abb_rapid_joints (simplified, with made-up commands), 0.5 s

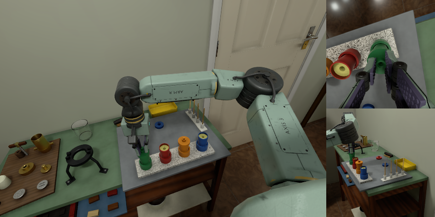R joints 13 105 -82 108 -73 92 -83, 561 320 135, 0 0 -100, 0 100 0, 15. Torso joints 582. Base. Camera 184 201 596, 80 6 -60, 1 -100 -8
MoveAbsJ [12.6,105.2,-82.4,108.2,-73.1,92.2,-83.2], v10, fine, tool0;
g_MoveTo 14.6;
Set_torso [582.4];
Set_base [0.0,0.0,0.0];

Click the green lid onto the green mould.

MoveAbsJ [12.5,104.0,-84.1,109.0,-74.8,90.8,-83.0], v30, fine, tool0;
g_MoveTo 9.5;
Set_base [-0.1,0.0,0.0];
